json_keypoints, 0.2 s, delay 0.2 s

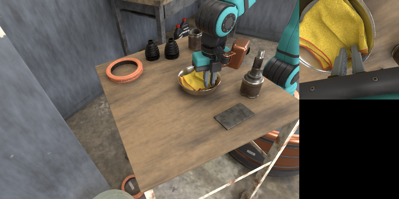R 511 263 850, 0 0 -100, -100 -9 0, 11. Camera 681 777 1297, 6 -72 -69, -99 4 -13
{"arm": {"points": [511.6, 262.8, 970.2, 526.5, 263.9, 850.1, 495.8, 261.2, 850.3]}}

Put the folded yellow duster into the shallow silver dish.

{"arm": {"points": [521.2, 263.6, 998.7, 540.2, 267.7, 878.7, 502.2, 266.7, 878.7]}}
